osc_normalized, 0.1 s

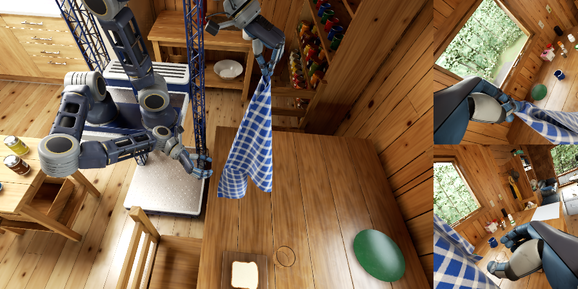R 443 385 398, -12 96 -23, 99 12 0, 37, tips 13 16 104, 17 65 105, 4 66 105, -10 66 102. L 387 524 787, 8 19 -98, -37 -91 -21, 0, tips 22 -37 103, 18 -45 106, 5 -27 98, -10 -39 103. Camera 866 435 1116, -59 -3 -81, -9 100 2

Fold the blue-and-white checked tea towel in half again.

[0.000, 0.000, 0.000, 0.000, 0.000, 0.000, 0.07, 0.001, -0.025, -0.002, 0.000, 0.019, -0.001, 0.000, 0.000, 0.000, 0.000, 0.000, 0.000, 0.000, 0.000, 0.000, 0.000, 0.000, 0.000, 1.00, 0.000, 0.000, 0.000, 0.000, 0.000, 0.000, 0.000, 0.000, 0.000, 0.000, 0.000, 0.000]
